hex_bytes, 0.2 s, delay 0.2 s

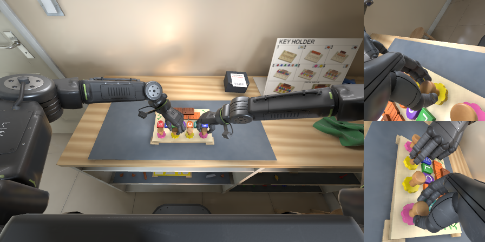R 99 507 315, 1 100 -1, -86 2 51, 20, tips 11 23 104, 20 56 105, 5 56 105, -8 34 49, -18 34 44. L -30 507 315, 0 100 0, -89 0 45, 20, tips 15 -23 105, 20 -55 105, 6 -56 105, -8 -34 48, -18 -34 44. Base. Head 0 54. Camera 572, 0 81 59, 100 0 0

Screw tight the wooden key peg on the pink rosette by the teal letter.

7FC8097F57E7800A75EDF81780B8048008008008008008007F480B7F48008008008008017F68047F8A39EE7800800800800800800800800800800800800800800800800800800800800
